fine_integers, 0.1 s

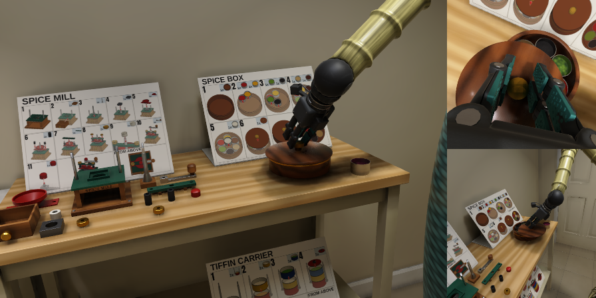R 667 -205 118, 63 -15 -76, -25 -97 -1, 31. Camera -13 548 426, 77 -56 -31, -61 -79 -7
66694,-20453,11792,28556,-3720,10489,3059

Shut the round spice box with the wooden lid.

67297,-21237,11866,28562,-3723,10488,2018
